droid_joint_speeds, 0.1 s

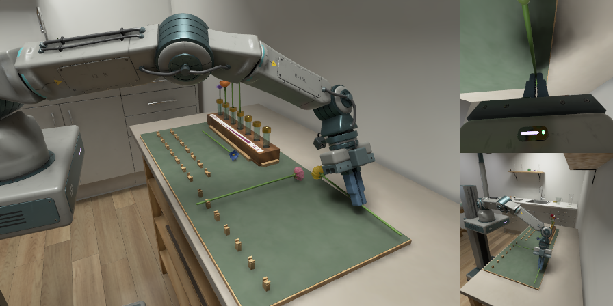R joints 20 76 29 48 -66 63 -78, 762 -225 867, 8 -50 -86, 99 14 1, 3. Torso joints 589. Base. Camera 312 -679 1273, 28 85 -44, 95 -33 -2

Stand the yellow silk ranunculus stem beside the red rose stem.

[0.17, -0.52, 0.28, 0.57, 0.42, -0.01, 0.36, 1.00, 0.000, 0.000, 0.000, 0.00]
